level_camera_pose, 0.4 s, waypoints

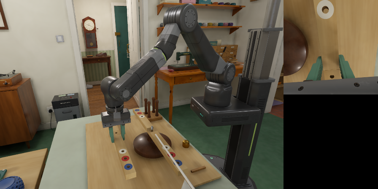R -113 396 578, 0 100 0, -94 0 -33, 33. Base. Camera 470, -1 33 94, 100 3 0
R472599395500600500406500467033 B500500500

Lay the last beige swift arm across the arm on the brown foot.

R473585394500600500401500487000
